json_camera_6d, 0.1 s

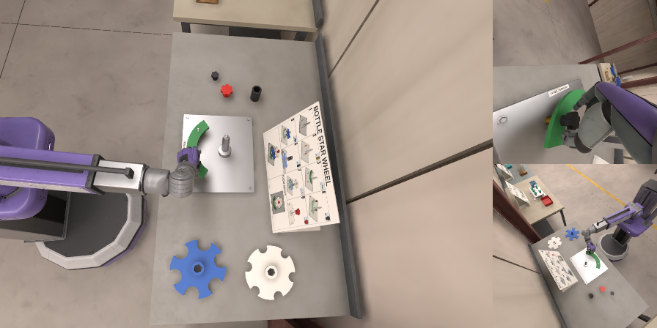R -191 -3 1005, 27 16 95, -40 -88 26, 23, tips 15 18 122, 15 77 123, 6 35 84, -8 31 77, -18 32 68. Base. Camera 1054, 12 -32 -94
{"arm": {"position": [-0.191, -0.003, 1.005], "rotation": [-0.874, 0.453, 0.176, -0.402, -0.877, 0.262], "gripper": 0.023, "thumb": [0.015, 0.018, 0.122], "index": [0.015, 0.077, 0.123], "middle": [0.006, 0.035, 0.084], "ring": [-0.008, 0.031, 0.077], "little": [-0.018, 0.032, 0.068]}, "base": [0.000, 0.000, 0.000]}

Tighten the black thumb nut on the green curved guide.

{"arm": {"position": [-0.205, 0.012, 0.997], "rotation": [-0.885, 0.444, 0.141, -0.401, -0.880, 0.255], "gripper": 0.023, "thumb": [0.015, 0.018, 0.122], "index": [0.015, 0.077, 0.123], "middle": [0.006, 0.036, 0.087], "ring": [-0.009, 0.031, 0.078], "little": [-0.018, 0.033, 0.070]}, "base": [0.000, 0.000, 0.000]}
